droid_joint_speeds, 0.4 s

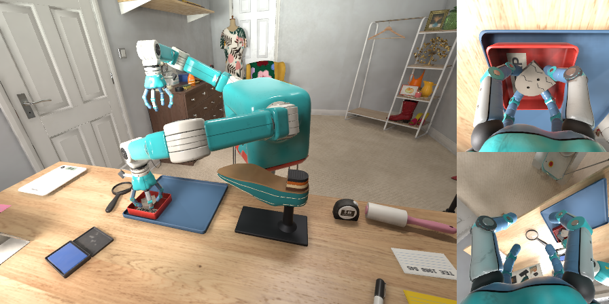R joints 118 48 -76 92 118 -98 -2, 432 -100 314, 0 0 -100, 28 96 0, 69, tips 0 -41 122, 41 0 123, 0 41 123, -41 0 122. L joints 94 45 -96 88 -81 69 -17, 515 167 33, 0 -1 -100, 24 -97 1, 49, tips 0 31 123, 31 0 122, 0 -31 123, -27 0 123. Torso joints 331. Base. Camera 364 853 543, -20 -87 -46, -97 25 -5

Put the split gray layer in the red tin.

[0.00, 0.00, 0.00, 0.00, 0.00, 0.00, 0.00, 0.45, 0.000, 0.000, 0.000, 0.000, 0.000, 0.000, 0.000, 0.000, 0.000, 0.000, 0.000, 0.000, -0.04, -0.03, -0.02, -0.03, -0.03, -0.03, 0.00, 0.73, 0.000, 0.000, 0.000, 0.000, 0.000, 0.000, 0.000, 0.000, 0.000, 0.000, 0.000, 0.000, 0.000, 0.000, 0.000, 0.002]
